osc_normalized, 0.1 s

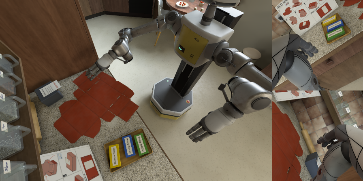R 782 -151 1036, 61 -25 -75, 75 48 45, 104, tips 9 -10 133, 25 112 135, 7 113 135, -11 113 131. L 521 438 1084, 0 0 -100, -100 0 0, 104, tips 9 10 133, 25 -112 135, 7 -113 135, -11 -113 131. Base. Camera 845 403 1647, -29 -44 -85, -83 55 0

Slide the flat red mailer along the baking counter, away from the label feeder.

[-0.045, -0.030, -0.060, 0.133, 0.092, -0.154, -1.00, 0.000, 0.000, 0.000, 0.000, 0.000, 0.000, 0.000, 0.000, 0.000, 0.000, 0.000, 0.000, 0.000, 0.000, 0.000, 0.000, 0.000, 0.000, -1.00, 0.000, 0.000, 0.000, 0.000, 0.000, 0.000, 0.000, 0.000, 0.000, 0.000, 0.000, 0.000, 0.000, 0.000, 0.000]
